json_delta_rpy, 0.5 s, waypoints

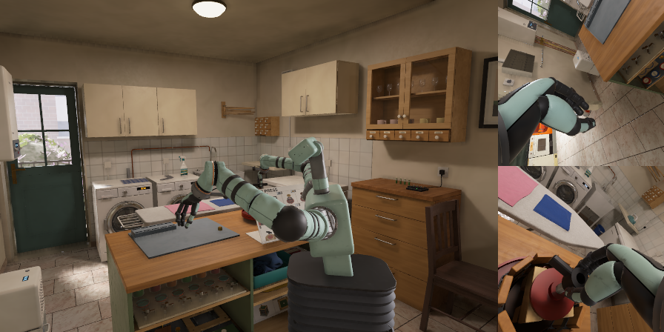R 437 -704 1096, 4 0 -100, 35 -94 2, 26, tips 13 20 104, 19 59 105, 3 59 104. L 494 387 1170, 20 30 -93, -85 53 -1, 15, tips 13 -26 105, 17 -54 105, 4 -53 105. Base. Camera 87 1262 1474, 21 -97 -12, -98 -21 -1

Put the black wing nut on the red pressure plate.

{"right": {"position": {"x": -0.4, "y": 0.5, "z": 0.9}, "rotation": {"roll": 0.0, "pitch": 0.1, "yaw": 3.1}, "grip": 0.14, "thumb": {"thumb_x": 2.0, "thumb_y": 22.8, "thumb_z": -6.9}, "index": {"index_x": -2.2, "index_y": -15.9, "index_z": -4.9}, "middle": {"middle_x": 0.4, "middle_y": -7.6, "middle_z": -2.6}}, "left": {"position": {"x": 0.8, "y": -0.6, "z": -0.2}, "rotation": {"roll": -0.1, "pitch": 0.1, "yaw": 0.0}, "thumb": {"thumb_x": 0.0, "thumb_y": 0.7, "thumb_z": -0.8}, "middle": {"middle_x": 0.0, "middle_y": 0.2, "middle_z": 0.0}}}
